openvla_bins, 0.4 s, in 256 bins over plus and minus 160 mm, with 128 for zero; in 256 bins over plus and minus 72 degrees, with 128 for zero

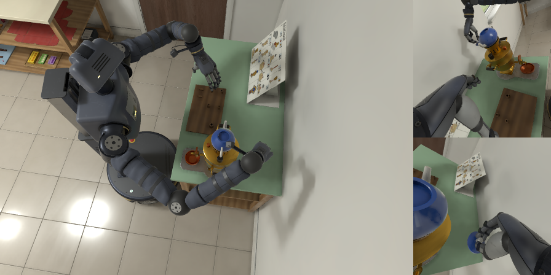R 202 81 1079, -1 41 91, 62 -72 33, 5, tips 16 35 124, 23 54 125, 6 55 125, -10 41 57, -22 40 52. L -14 -268 1194, -1 40 92, -67 -69 29, 96, tips 15 18 119, 21 -111 120, 4 -113 122, -13 -113 118, -28 -110 98. Base. Camera 1313, 1 -40 -92

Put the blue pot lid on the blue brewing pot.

106 86 61 128 133 139 0 128 128 128 128 128 128 128 128 128 128 129 127 128 129 127 128 128 128 128 128 128 254 128 128 128 128 128 128 128 128 128 128 128 128 128 128 128 128 128 128
